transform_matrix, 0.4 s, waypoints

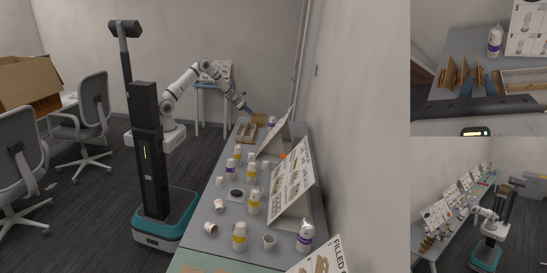R 566 -496 895, 7 -78 -62, -100 -9 0, 26. Base. Camera -1352 -864 1606, 84 33 -43, 37 -93 -1
matrix: 0.059 -0.996 0.069 0.566 -0.620 -0.090 -0.780 -0.496 0.783 0.003 -0.623 0.895; gripper: 0.026
base: 0.000 0.000 0.000

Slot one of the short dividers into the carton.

matrix: 0.049 -0.996 0.071 0.568 -0.616 -0.086 -0.783 -0.529 0.786 -0.005 -0.618 0.860
